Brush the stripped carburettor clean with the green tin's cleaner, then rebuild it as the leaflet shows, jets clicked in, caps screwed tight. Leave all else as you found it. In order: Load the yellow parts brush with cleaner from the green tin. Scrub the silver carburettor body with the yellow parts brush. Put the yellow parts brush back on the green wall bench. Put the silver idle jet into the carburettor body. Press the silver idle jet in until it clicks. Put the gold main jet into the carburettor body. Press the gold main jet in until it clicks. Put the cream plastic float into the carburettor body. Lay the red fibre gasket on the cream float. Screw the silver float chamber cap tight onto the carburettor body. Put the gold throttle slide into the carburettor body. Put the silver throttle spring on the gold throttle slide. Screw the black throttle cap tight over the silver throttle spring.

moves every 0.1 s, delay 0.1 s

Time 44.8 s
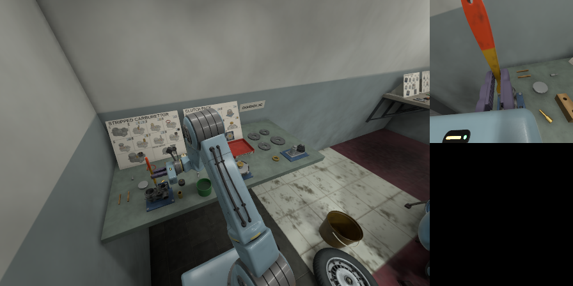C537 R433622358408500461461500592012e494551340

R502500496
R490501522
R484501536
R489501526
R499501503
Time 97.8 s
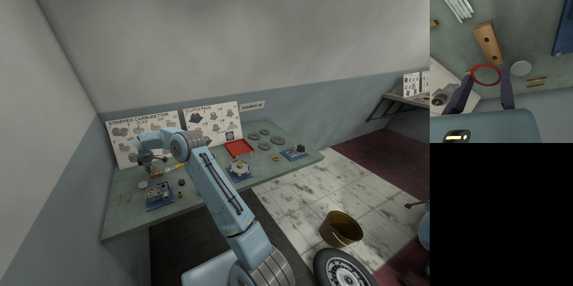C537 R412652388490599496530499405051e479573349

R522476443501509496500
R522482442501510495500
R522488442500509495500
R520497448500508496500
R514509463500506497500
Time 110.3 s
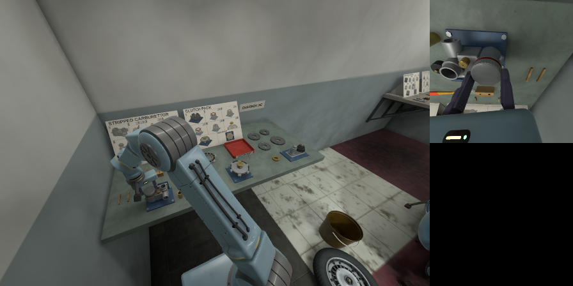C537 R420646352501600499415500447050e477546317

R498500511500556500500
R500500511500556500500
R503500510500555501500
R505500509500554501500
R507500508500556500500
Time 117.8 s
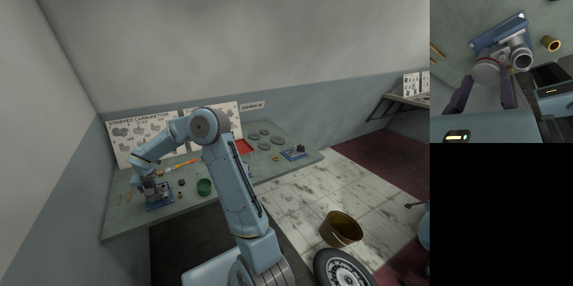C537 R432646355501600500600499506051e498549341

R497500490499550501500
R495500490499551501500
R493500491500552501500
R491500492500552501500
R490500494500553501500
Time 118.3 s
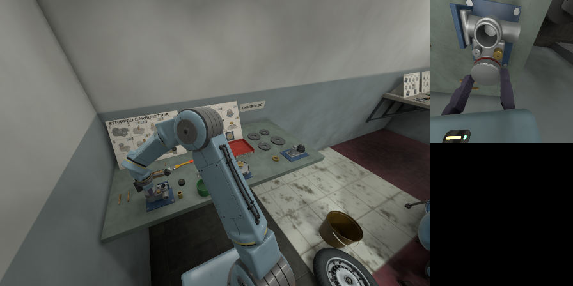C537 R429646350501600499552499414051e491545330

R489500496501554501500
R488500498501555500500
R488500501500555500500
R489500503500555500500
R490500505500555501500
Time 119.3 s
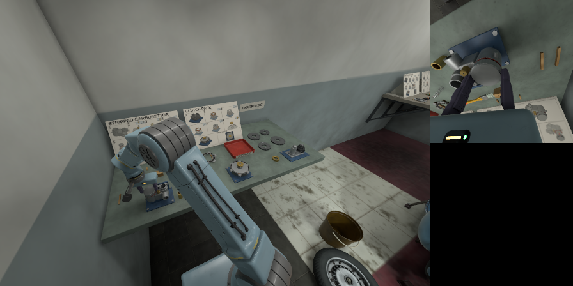C537 R419646355500600500401500487051e476547317

R503500510500555500500
R505500509500555500500
R507500508499555500500
R509500506499554501500
R510500503500555500500
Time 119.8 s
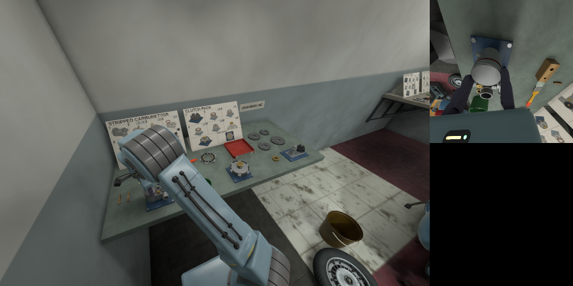C537 R422646360500600500440501580051e470549312

R511500501500556500500
R512501498500556500500
R511501496500554500500
R511501494499555500500
R510501491499556500500
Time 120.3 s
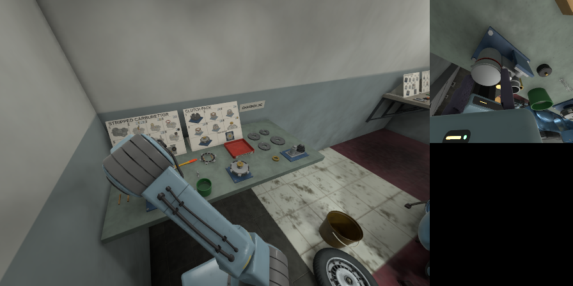C537 R428646361500600500539500592050e466550304

R508501489499556500500
R505501491499540500500e493503485
R501501494499517500500e498500495
R500501497
hold
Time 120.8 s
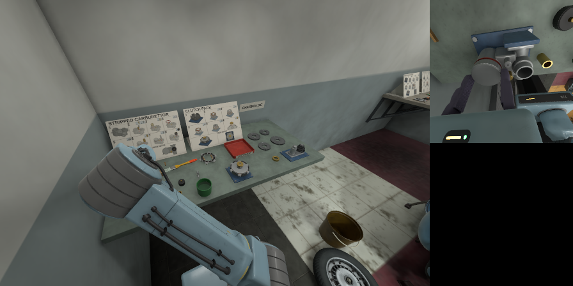C537 R431646358500600500589500545050e462551296

R500500500500500500500
hold
hold
hold
hold
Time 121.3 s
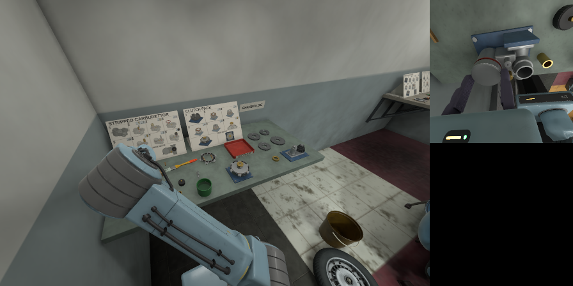C537 R431646358500600501589500545050e462551296

R500500500500500500512
hold
hold
hold
R500500500500498500500
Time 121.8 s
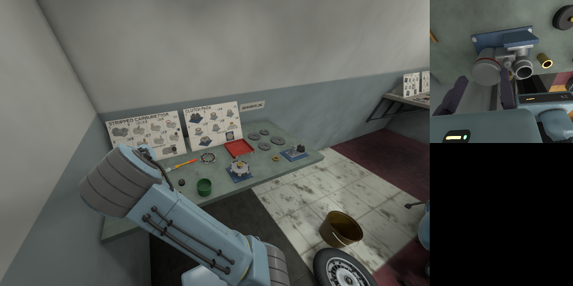C537 R431646358500600501589500545062e462551296

R502499501499494500500
R501499504499482500500
R496499509500463500500
R490500510500449500500
R488500508500444500500
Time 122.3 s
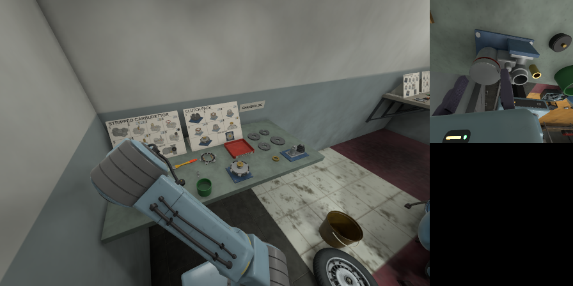C537 R430646361500600500555500584062e465550303

R487500505500446500500
R486499502500445500500
R485500499500444500500
R486500496500445500500
R487500493500444500500
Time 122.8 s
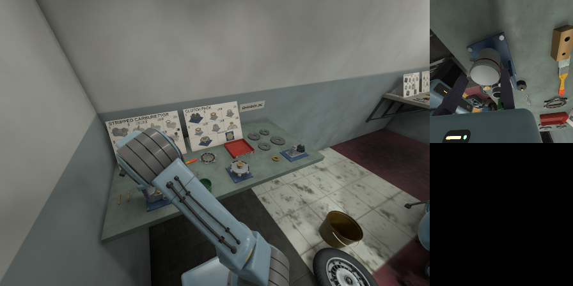C537 R422646362501600499454501589062e469550312

R489499491500444500500
R492500489500446500500
R494500487500446500500
R497500485500444500500
R500500485500444500500
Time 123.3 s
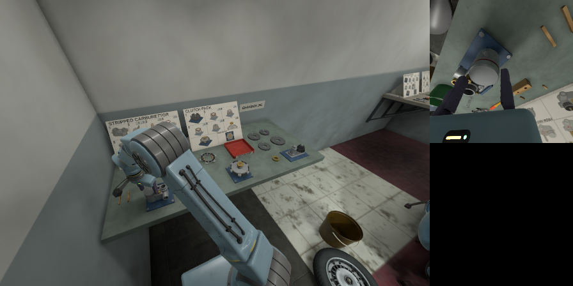C537 R418646355500600499400500502062e474548316

R503500486500445500500
R506500487500446500500
R509500489500445500500
R511500491501444500500
R513500493501444500500
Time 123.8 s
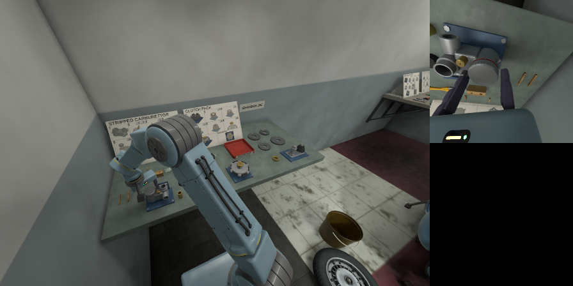C537 R421646349500600499440500420062e479546320

R514500495500445499500
R515500499500444499500
R515500502500445500500
R514500505500447500500e519501519
R512501507500447499500
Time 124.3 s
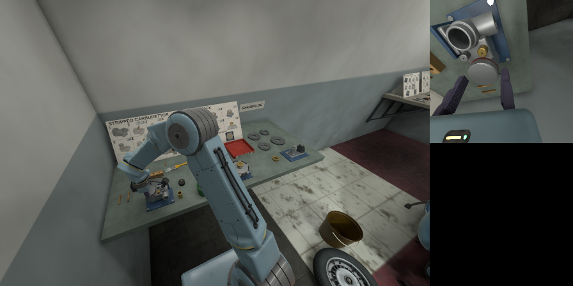C537 R429646348500600500540500408062e489544327

R510501510500448499500
R508500511500448500500
R506500512500450500500
R503500513500449499500
R500500514500449499500
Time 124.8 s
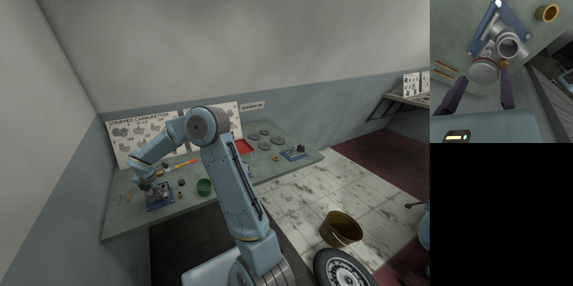C537 R433646354500600500599500483062e497546337

R498501514499451500500e510515522
R496501512499452500500e514524532
R495501509500461500500e513526532
R495501504500476500500e507519520
R495500499500489500500e501510509
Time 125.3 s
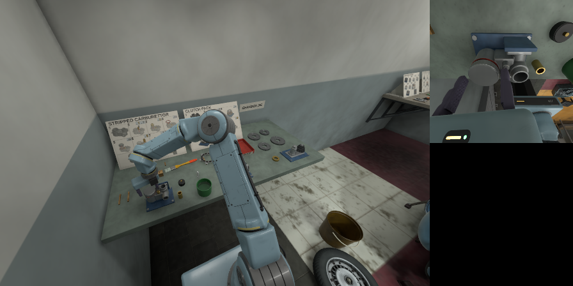C537 R431646359500600499579501562062e503556350

hold
R499500500500500500460
R499500500500500500460
R500500500500500500460
R500500500500500500460
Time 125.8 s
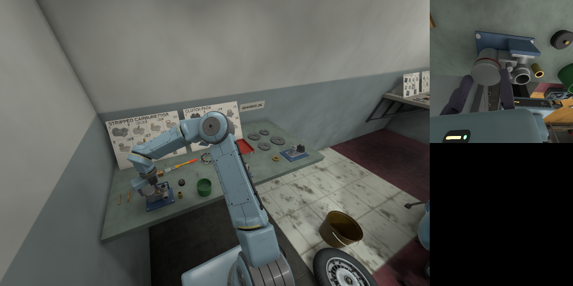C537 R430646359500600499575500566051e503559353

R500500500500500500490
R500500500500500500490
R501500499500507500490
R503500497500518500500
R504501494500531500500e495486486
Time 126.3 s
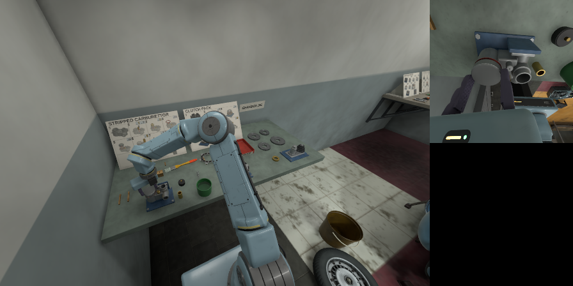C537 R430646359500600499580500560050e503559352

R504501490500544500500e486475469
R503500488500550500500e479471458
R500500488500552500500e481478463
R498500488500552500500e485487474
R496500489500552500500
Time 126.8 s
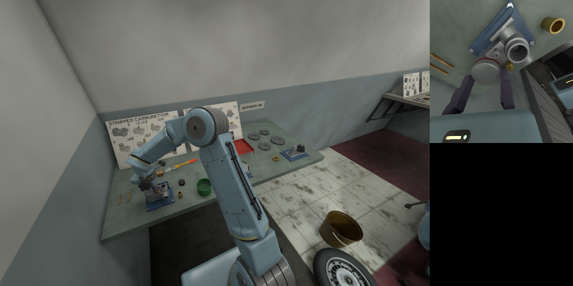C537 R431646353500600500595500468050e495546335

R494500490500552500500
R492500491500554501500
R490500493500553501500
R489499494500554501500
R488499497500555501500
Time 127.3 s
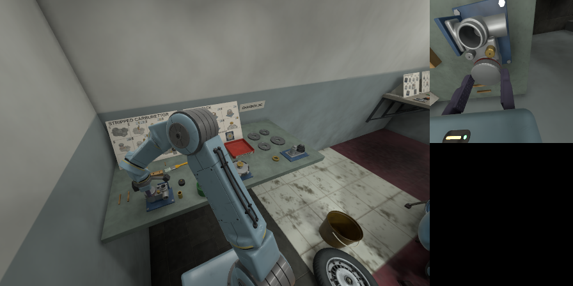C537 R428646349500600499533499406050e489544327

R488499499500555500500
R488499502500554500500
R489499504500553500500
R490499506500554501500
R492499508500554501500
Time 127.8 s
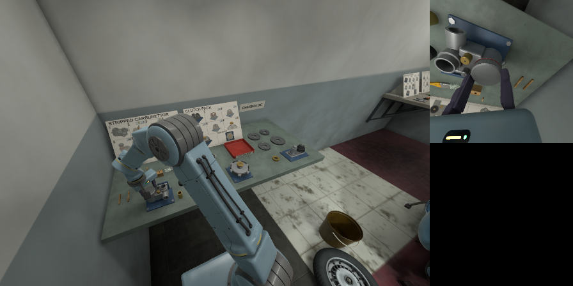C537 R421646351500600499428500430050e479546319

R494499509500554500500
R496499510500554500500
R498499510500555500500
R501499510500554500500
R503499510500555501500
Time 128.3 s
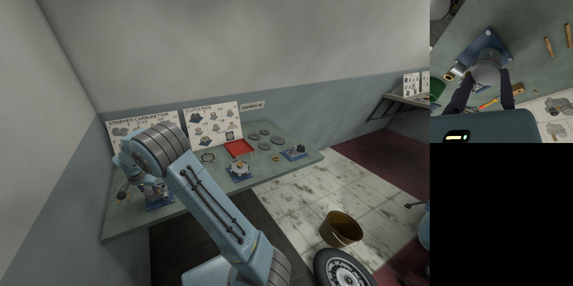C537 R420646357501600500403501525050e472549314

R506499509500555501500
R508499507500554501500
R509499505500554501500
R511500503500555500500
R511500501500555500500
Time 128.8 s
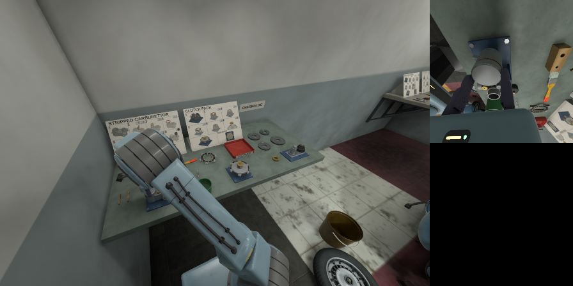C537 R423646361500600500462501593050e468550309

R511500498500550500500
R508500497500538500500
R506500496500527500500
R504500496500522500500
R504500495500522500500
